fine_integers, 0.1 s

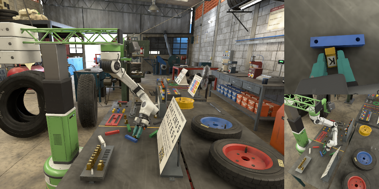R 533 -194 20, -32 -52 -79, -85 52 0, 24. Base. Camera 624 -1247 588, -5 97 -25, 100 5 1
53250,-19445,1960,12340,-22117,4264,2379,0,0,0

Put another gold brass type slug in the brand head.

53253,-19430,1938,12348,-22122,4267,0,3,0,0
